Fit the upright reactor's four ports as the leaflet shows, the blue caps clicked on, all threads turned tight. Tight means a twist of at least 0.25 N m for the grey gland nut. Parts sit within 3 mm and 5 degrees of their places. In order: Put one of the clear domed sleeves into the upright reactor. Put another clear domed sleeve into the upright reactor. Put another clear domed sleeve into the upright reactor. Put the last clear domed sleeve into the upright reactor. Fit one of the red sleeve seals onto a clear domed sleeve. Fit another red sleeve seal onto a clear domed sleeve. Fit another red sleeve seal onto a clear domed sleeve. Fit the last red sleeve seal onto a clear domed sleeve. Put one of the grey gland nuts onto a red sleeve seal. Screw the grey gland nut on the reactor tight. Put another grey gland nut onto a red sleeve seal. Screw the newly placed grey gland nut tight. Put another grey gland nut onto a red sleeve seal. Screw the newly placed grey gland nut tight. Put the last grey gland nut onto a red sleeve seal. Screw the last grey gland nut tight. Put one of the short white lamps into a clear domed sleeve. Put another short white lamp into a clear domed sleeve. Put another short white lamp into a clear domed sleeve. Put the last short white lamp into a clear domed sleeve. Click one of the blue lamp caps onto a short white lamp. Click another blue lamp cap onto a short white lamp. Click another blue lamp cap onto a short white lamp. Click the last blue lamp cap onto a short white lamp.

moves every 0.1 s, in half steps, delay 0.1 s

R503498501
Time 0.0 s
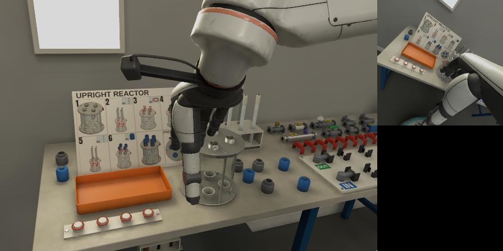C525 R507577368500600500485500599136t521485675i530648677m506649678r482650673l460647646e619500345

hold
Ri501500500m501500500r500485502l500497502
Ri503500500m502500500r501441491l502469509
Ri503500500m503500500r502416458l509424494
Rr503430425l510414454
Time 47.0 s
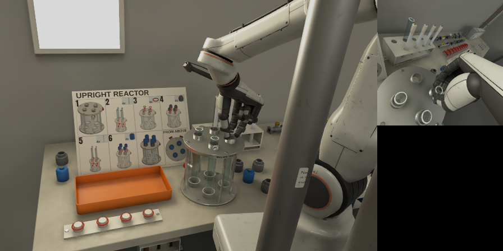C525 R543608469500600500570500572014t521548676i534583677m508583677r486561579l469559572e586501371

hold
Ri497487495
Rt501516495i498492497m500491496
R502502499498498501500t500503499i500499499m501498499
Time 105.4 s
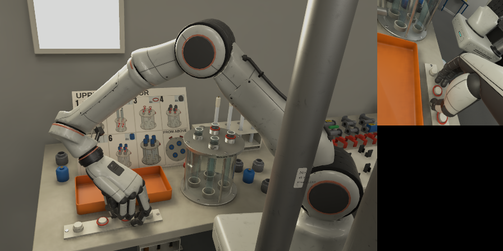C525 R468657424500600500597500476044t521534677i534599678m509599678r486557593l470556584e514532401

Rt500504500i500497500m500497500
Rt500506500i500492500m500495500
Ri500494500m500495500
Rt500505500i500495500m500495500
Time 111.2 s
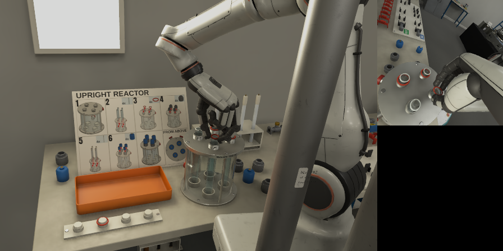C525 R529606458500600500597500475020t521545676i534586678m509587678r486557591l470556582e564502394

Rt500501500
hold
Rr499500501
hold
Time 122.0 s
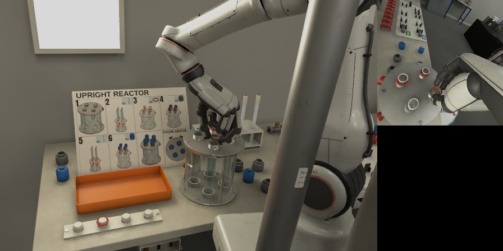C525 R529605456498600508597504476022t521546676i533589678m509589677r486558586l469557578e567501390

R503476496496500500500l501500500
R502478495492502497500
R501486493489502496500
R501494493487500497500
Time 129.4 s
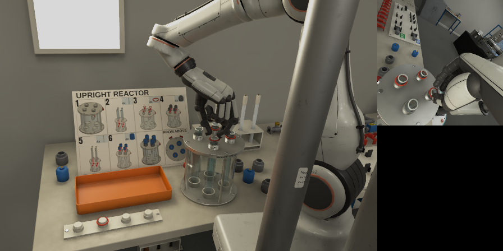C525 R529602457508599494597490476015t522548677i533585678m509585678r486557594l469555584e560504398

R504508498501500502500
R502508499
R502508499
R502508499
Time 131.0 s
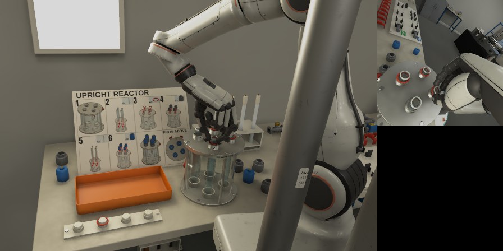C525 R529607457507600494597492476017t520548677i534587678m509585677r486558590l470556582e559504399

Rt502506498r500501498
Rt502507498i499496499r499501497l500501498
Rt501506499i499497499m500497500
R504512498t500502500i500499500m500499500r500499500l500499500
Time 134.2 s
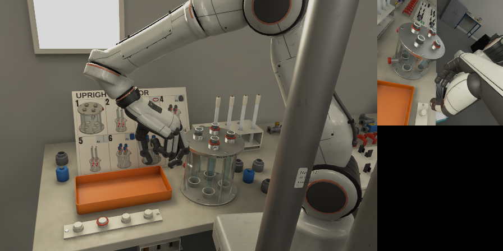C525 R487621436502600500600498500044t521534676i534599678m509599678r486557594l469556584e538511396

R425558461500490504500
R425558461500490504500
R427556460499490503500
R426556463499490503500
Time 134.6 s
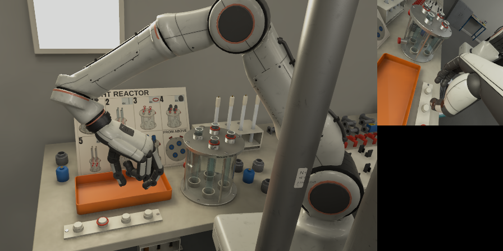C525 R470634427502600500600498507044t521534676i534599678m509599678r486557594l469556584e523521395

R429556464498492505500
R432554467498492505500
R446542473500492504500
R464526482
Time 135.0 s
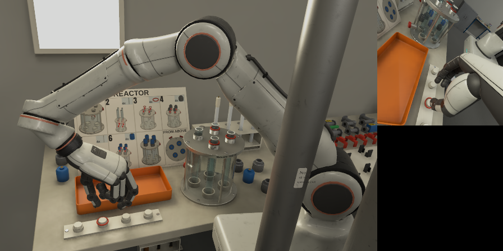C525 R455645420502600500599498513044t521534676i534599678m509599678r486557594l469556584e511532393

R483512493
R497502499499498503500
hold
hold
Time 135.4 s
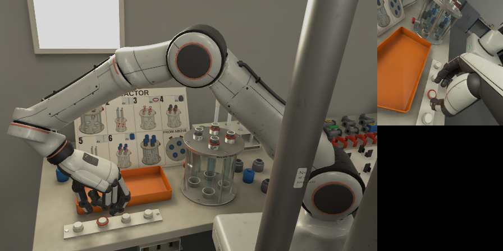C525 R453647419500600500599500515044t521534676i534599678m509599678r486557594l469556584e510533392

R502512499
R502526499
R503532496
R503532496
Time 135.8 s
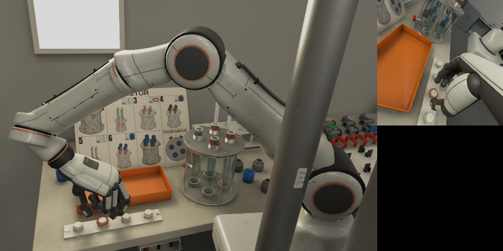C525 R453652418500600500599500515044t521534676i534599678m509599678r486557594l469556584e508535393

R504530498
R502524499
R502512499
hold
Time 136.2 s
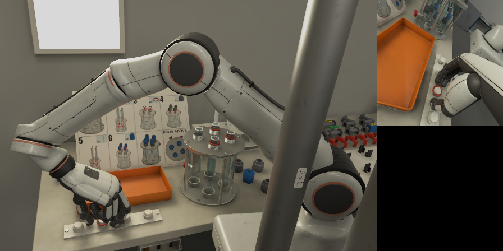C525 R453657418500600500599500515044t521534676i534599678m509599678r486557594l469556584e507538393

hold
Rt500502500i500497500m500498500
Rt500508500i500495500m500492500
Rt500504500i500494500m500496500
Rt500504500i500494500m500495500
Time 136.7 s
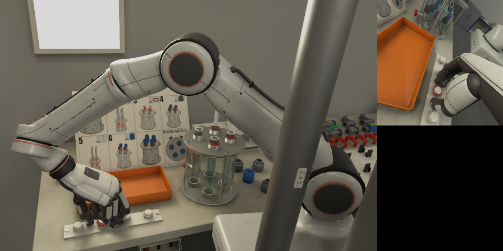C525 R453657418500600500599500515038t521537676i534596678m509596678r486557594l469556584e507538393

Rt500503500i500495500m500496500
hold
Rt500504500
Rt500502499i499497499m500499499r500500499l501500499
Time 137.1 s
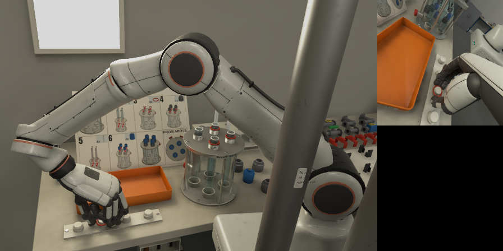C525 R453657418500600500599500515029t521541677i534590678m509591678r486557594l469556584e507538393

Rr500501496l501500497
Rt500504499i499496499m500498499r500500496l501501496
Rr500500496
Rr500501497l500501497
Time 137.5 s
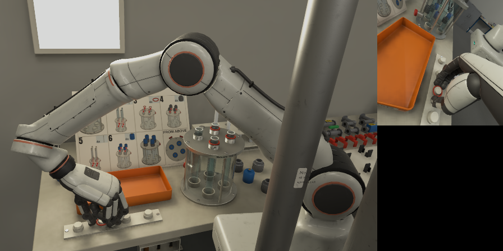C525 R453657418500600500599500515028t521541676i534590678m509590677r486557590l470556581e507538393

hold
R502496499
R502480499r500501498
R503462501
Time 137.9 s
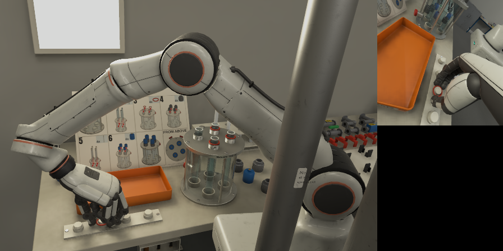C525 R453657418500600500599500515027t521541676i534589678m509590677r486558587l469557579e507537393

R511444508500502500500
R521434516500504500500
R542436531i500499500
R559440542499504498500
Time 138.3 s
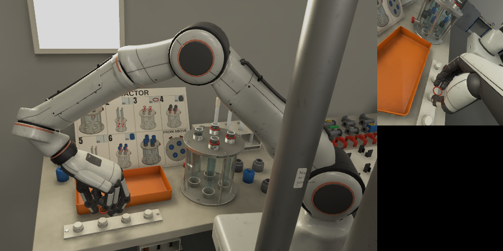C525 R455646420499600500599500513023t521543676i533587678m509589677r486559586l469557578e512531393

R567442549
R568444551502504499500m500499500
R567444549
R567442549501504497500
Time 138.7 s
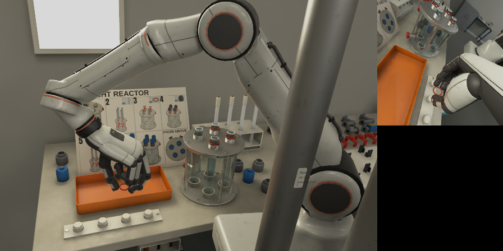C525 R470631431499600500599501511023t521544676i533587678m509589677r486559586l469557578e528517396

R568442551i500499500
R567444549501504497500
R568442551501504497500
R568442551t499502500
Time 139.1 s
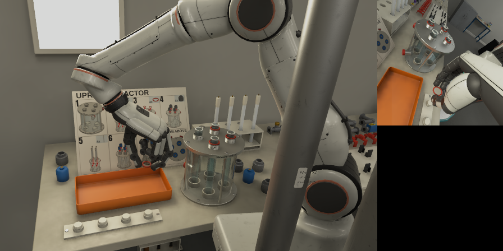C525 R483621441499600500600502509023t521544676i533587678m509588677r486559586l469557578e537512397

R570442550501504497500
R567444549i500498500m500499500
R570442550501504497500
R568442551501504497500r500500501
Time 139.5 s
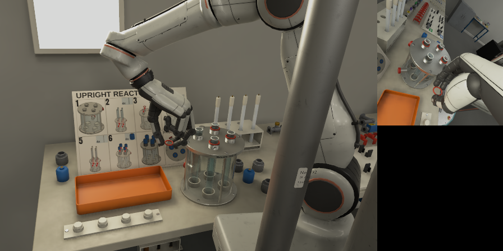C525 R497608452498600499600502506022t521544676i533587678m509588677r486559586l469557578e549507397

R568442551503504496500m500499500l501499501
R566448548503504496500t501501500r500500502
R556472541501504497500t501500500r500499502l501499502
R546498535r500499502
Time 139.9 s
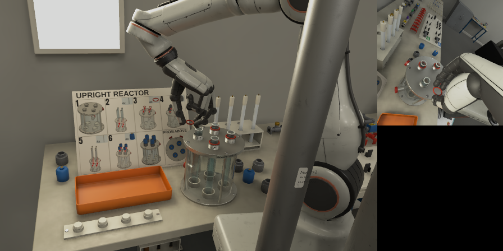C525 R512596463499600500600501504021t520544676i534586678m509588677r486558587l470556579e558504395

R529522522501502497500r500500502l500500502
R513532507
R504524503501502497500t500501500r500500501
Rr500500501
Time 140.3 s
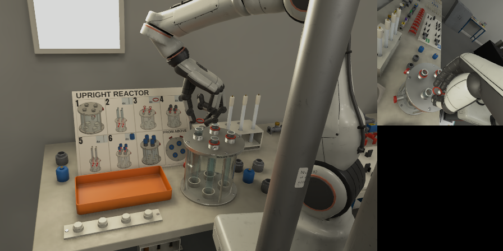C525 R518600468500600499600500502022t521543676i534586678m509587677r486558590l469556581e559504397

Rl501500501
hold
R503500501
R503512510
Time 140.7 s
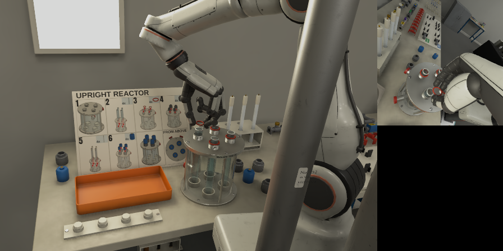C525 R518600468500600500600500501022t521543677i534586678m509587677r486558591l470556582e558504398

R502524517
R501526515r500499501
R501520506
R503510501
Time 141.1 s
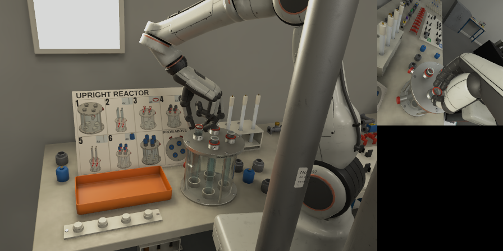C525 R518605471500600499600500501022t521543677i534586678m509587677r486557591l470556582e556505400

hold
hold
hold
hold
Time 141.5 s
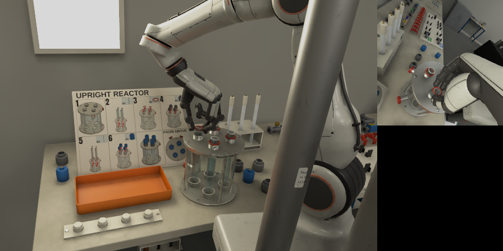C525 R518606471500600500600500501022t521543677i534586678m509587677r486557592l470556583e556505400

R504496498
hold
hold
hold
hold
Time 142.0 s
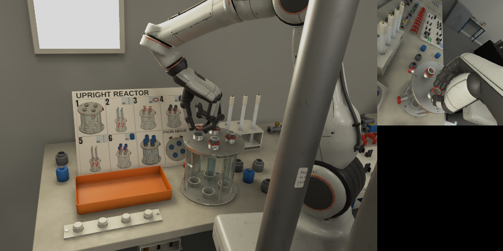C525 R518605471500600500600500501022t521543677i534586678m509587677r486557592l470556583e556505400

R504500498
hold
hold
hold
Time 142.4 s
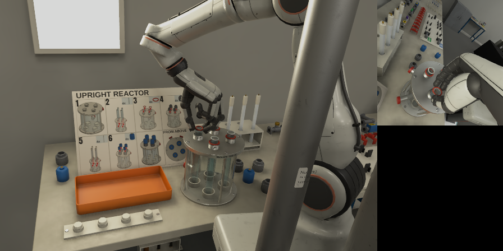C525 R518606471500600500600500501022t521543677i534586678m509587677r486557592l470556583e556505400

hold
hold
R502498499
R502496499
hold
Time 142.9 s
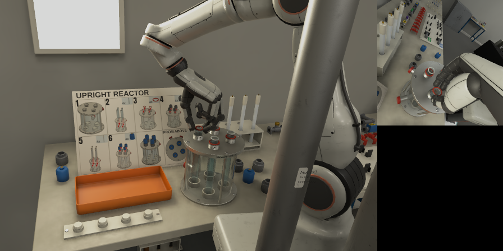C525 R518605471500600500600500501022t521543677i534586678m509587677r486557592l470556583e556505400

R503498501
R503500501
R502502499
hold
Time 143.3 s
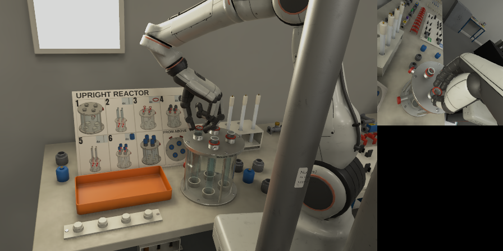C525 R518606471500600500600500501022t521543677i534586678m509587677r486557592l470556583e556505400

hold
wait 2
Rt500501500i500499500
Rt500499500i500501500m500501500
Rt500498500i500502500m500502500
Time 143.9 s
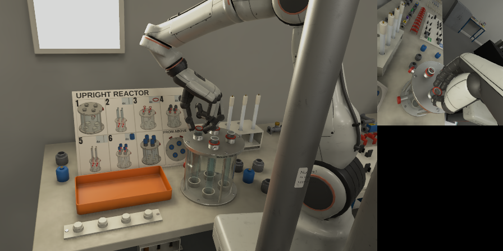C525 R518606471500600500600500501022t521543677i534586678m509587677r486557592l470556583e556505400

Rt500497500i500503500m500503500
Rt500497500i500503500m500504500
Rt500494500i500509500m500507500r500500501l500500501
Rt500496500
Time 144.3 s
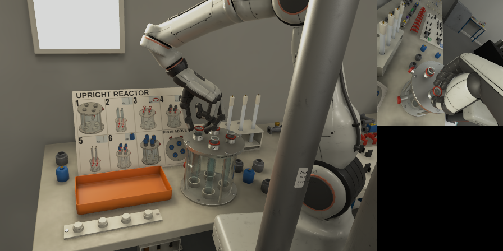C525 R518606471500600500600500501029t521540677i534589678m509591677r486557592l470556583e556505400

Rr500500502l500499502
Rt501499500
hold
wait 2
R502488499
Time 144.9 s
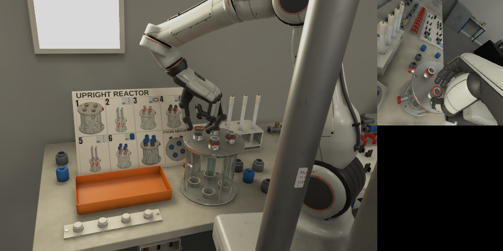C525 R518606471500600500600500501039t521536677i534597678m509596677r486557594l470555585e556505400

R502478499t500503500i500496500m500498501
R500478500502500499500t500506500i500494500m500496501
R497484499504500498500i500494500m500495500
R499490498t500505500i500494500m500494500
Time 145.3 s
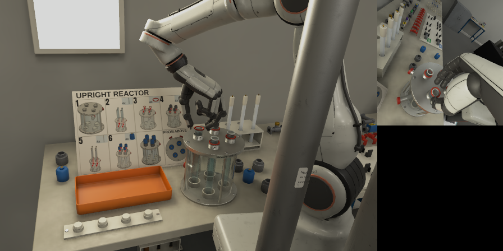C525 R518602471501600500600499501031t522540677i534592678m509593678r486557594l470555585e557505400

Rt500504500i500494500m500494500
Rt500504500i500494500m500495500
Rt500504500i500494500m500494500
Rt500504500i500494500m500494500
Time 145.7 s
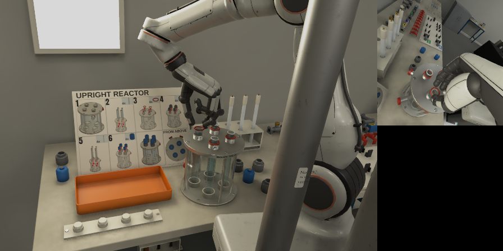C525 R518601471501600501600499501020t522545677i534586678m509587678r486557594l470555585e557505399

R502500499t499504500i500495500m500494500
Rt499505500m500495500
Rt500505500
R504500498t500501500i500499500
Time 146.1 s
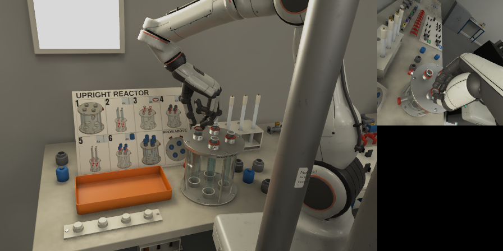C525 R517602471501600501600499501009t521550677i534579679m509580678r486557594l470555585e557505400

Rt500504499i500497499m500498499r500500499l500501499
R502500499t500502500i500500499m500500499r499500500l501500500
R502500499m500501500
R502504499
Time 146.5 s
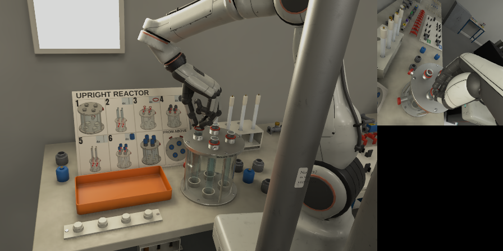C525 R517602471501600501600499501002t521554676i534578678m509578677r486557593l470555584e556505400

R504506498
R504508498
R502510499
R502514499499500498500
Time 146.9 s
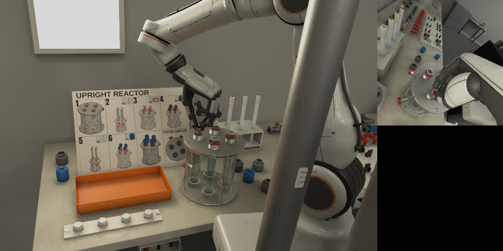C525 R518603471501600501600499501003t521554677i534579677m509578677r486557594l470555585e556505400

R502518499498500496500i500500501
R501518497499500494500
R499516498501500493500m500502502
R499516498500500491500
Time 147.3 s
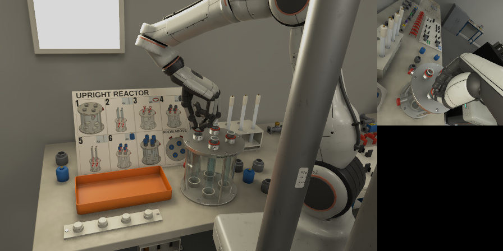C525 R517604471505600502600495502002t521554677i533578678m509577677r486557594l470555585e554506401

R499516498498500492500
R500506500499500494500m500503503
R504498498
R504490498
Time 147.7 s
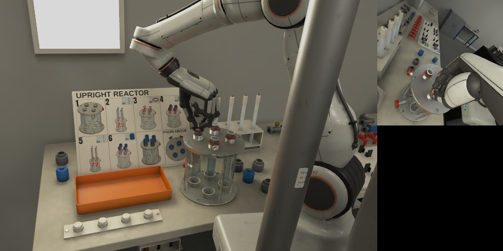C525 R517604471510600501599490502003t521554677i534578678m509578678r486557594l470555585e552507402

R502486499499500498500t500498500i500503500m500505502
R503488501495500498500t500494500i500506500m500507500
R504494500490500503500m500505499
Rm500502498
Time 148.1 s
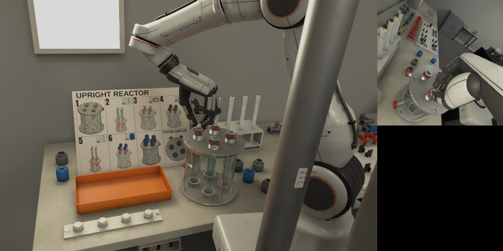C525 R517602471510599497599490502013t521550677i534583678m509585679r486557594l470555585e552507403

hold
hold
hold
hold
hold
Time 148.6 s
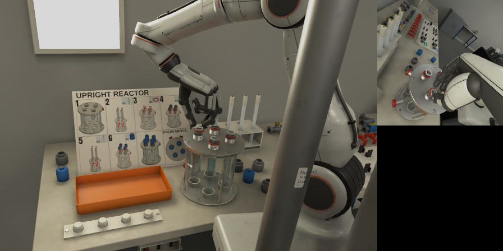C525 R517602471509599496600491502015t521549677i534584678m509585678r486557594l470555585e552507403

hold
R504498498
hold
hold
hold
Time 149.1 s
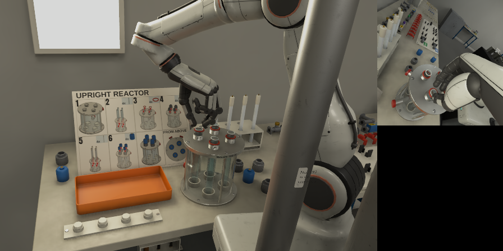C525 R518602471509599496600491502015t521549677i534584678m509585678r486557594l470555585e552507403

R502504499
R502510499
R502510499
R502508499
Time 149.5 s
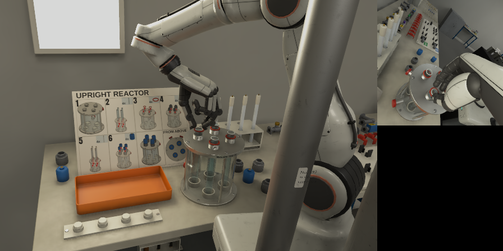C525 R518603471510599496600491502015t521549677i534584678m509585678r486557594l470555585e552507403

R503508496
R503508496
R502508499
R502512499t500499500
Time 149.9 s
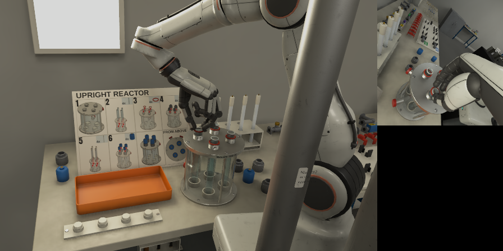C525 R518604471509599496600491502015t521549677i534584678m509585677r486557594l470555585e551508403

R502512499m500500501
R504514498
R504518498
R504520498i500500499
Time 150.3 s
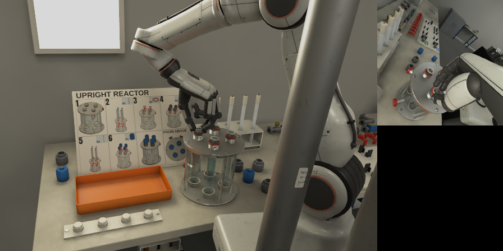C525 R517606471509600497600491502016t521548676i534586679m509585678r486557594l470555585e551508404

R504520498
R504522498i500499499
R504526498i499500500m500499500
R504528498t502506498i499498499m500497499r500501498l500501498
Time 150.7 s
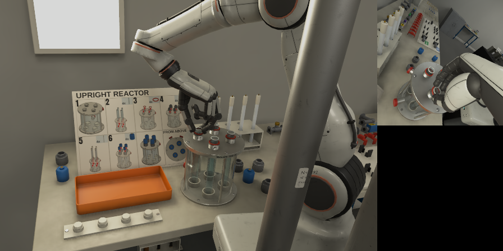C525 R517607471509600497600491502017t520547676i534586678m509585677r486557594l470555585e551508404

Rr500501497l500501497
Rt502507498i500496499r500500496l500500496
Rt502508499m500496500r500500496l501500496
Rt502509499m500496500r500501496l501501497
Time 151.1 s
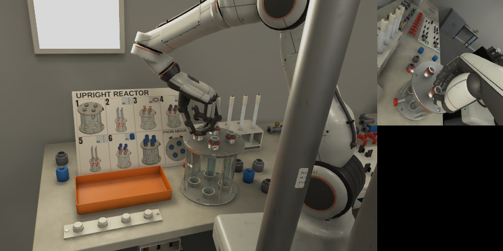C525 R518608471510599497600491502017t520548676i534586678m509585676r486557589l470556581e550508404

Rt501507499m500497500r500501498
R503512496t500502499i500499500m500499500r500500501l500500501
R504506498500498500500t500499499i500501500m500501500r500499502
R504504498t500498500i500501500l500499502
